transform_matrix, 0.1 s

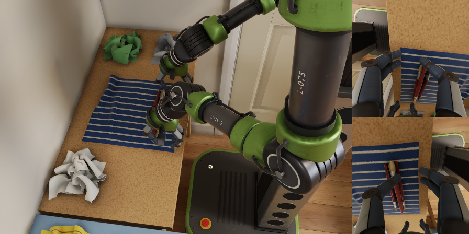R 301 -134 807, 0 0 -100, -100 0 0, 38, tips 0 -28 146, 12 25 147, -12 28 147. L 304 71 809, 0 0 -100, 100 0 0, 37, tips 0 28 146, 12 -26 147, -12 -27 147. Base. Camera 173 586 1697, 10 -56 -82, -99 -14 -3
right matrix: 0.000 -1.000 -0.001 0.301 -1.000 0.000 0.001 -0.134 -0.001 0.001 -1.000 0.807; gripper: 0.038; thumb: 0.000 -0.028 0.146; index: 0.012 0.025 0.147; middle: -0.012 0.028 0.147
left matrix: 0.002 1.000 -0.005 0.304 1.000 -0.002 0.004 0.071 0.004 -0.005 -1.000 0.809; gripper: 0.037; thumb: 0.000 0.028 0.146; index: 0.012 -0.026 0.147; middle: -0.012 -0.027 0.147
base: 0.000 0.000 0.000

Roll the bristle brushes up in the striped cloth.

right matrix: 0.000 -1.000 -0.001 0.301 -1.000 0.000 0.001 -0.134 -0.001 0.001 -1.000 0.806; gripper: 0.025; thumb: 0.000 -0.022 0.146; index: 0.012 0.020 0.147; middle: -0.012 0.023 0.147
left matrix: 0.003 1.000 -0.006 0.303 1.000 -0.003 0.001 0.052 0.001 -0.006 -1.000 0.807; gripper: 0.027; thumb: 0.000 0.024 0.145; index: 0.012 -0.024 0.147; middle: -0.012 -0.024 0.147
